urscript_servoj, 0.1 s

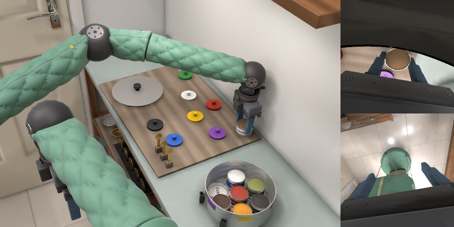R joints 130 45 -87 144 -48 86 -82, 348 -101 261, 0 0 -100, 0 -100 0, 110. L joints 105 19 -116 62 113 -79 31, 1001 113 44, 0 0 -100, -12 -99 0, 53. Torso joints 467. Base. Camera 283 -725 975, 35 69 -63, 89 -45 1
servoj([2.2770, 0.7842, -1.5108, 2.5093, -0.8314, 1.4998, -1.4290]) # right
rq_move(0) # right
servoj([1.8383, 0.3294, -2.0202, 1.0770, 1.9644, -1.3829, 0.5364]) # left
rq_move(133) # left
set_torso([0.467])
set_base([0.000, 0.000, 0.0000])

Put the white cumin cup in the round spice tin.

servoj([1.8608, 0.3276, -2.0300, 1.0766, 1.9837, -1.3923, 0.5318]) # left
rq_move(156) # left
set_base([0.000, 0.000, -0.0001])
